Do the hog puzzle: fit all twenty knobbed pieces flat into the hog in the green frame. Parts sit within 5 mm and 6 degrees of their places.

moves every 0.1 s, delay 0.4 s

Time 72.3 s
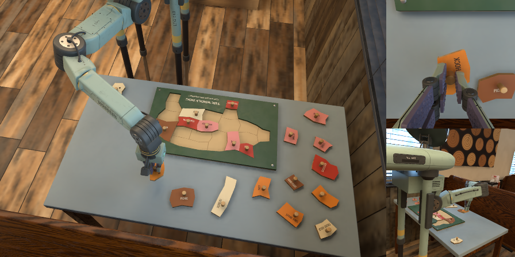C559 R466746365500600498600500494012e399672425

R510500560502469500500e486501509
R510500561502468500500
R509501560501468500500
R510501560501468500500
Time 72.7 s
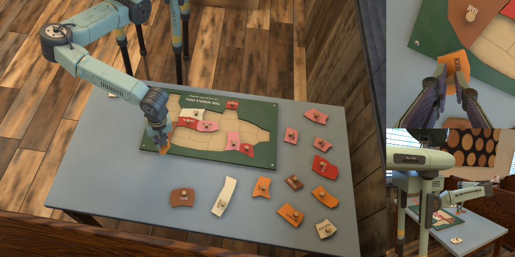C559 R469746387500600498594501533012e392669430

R509500556501470500500
R508500551501473500500
R507501542501478500500
R505502530501484500500
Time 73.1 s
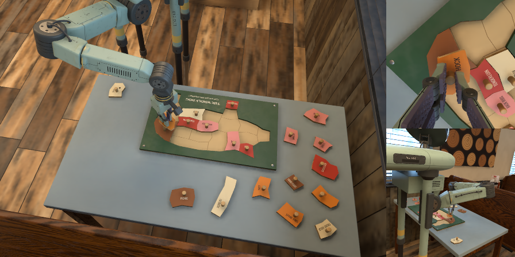C559 R474746416500600499565501576012e387668434

R504506518501490500500
R502511509501495499500
R501518503
R500521501
